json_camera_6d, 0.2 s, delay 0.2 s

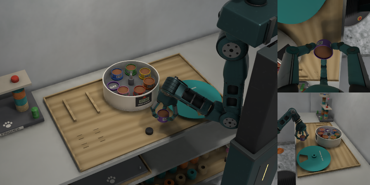R 111 97 1763, -14 72 68, -19 65 -73, 50, tips 0 -34 152, 29 16 152, -28 16 152. Base. Camera 1333, 0 -74 -67
{"arm": {"position": [0.111, 0.097, 1.763], "rotation": [0.972, 0.230, -0.050, -0.192, 0.653, -0.733], "gripper": 0.050, "thumb": [0.000, -0.034, 0.152], "index": [0.029, 0.016, 0.152], "middle": [-0.028, 0.016, 0.152]}, "base": [0.000, 0.000, 0.000]}

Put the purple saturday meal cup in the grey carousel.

{"arm": {"position": [0.044, 0.015, 1.768], "rotation": [0.990, 0.059, 0.132, 0.059, 0.671, -0.739], "gripper": 0.035, "thumb": [0.000, -0.024, 0.149], "index": [0.016, 0.010, 0.148], "middle": [-0.015, 0.009, 0.148]}, "base": [0.000, 0.000, -0.001]}
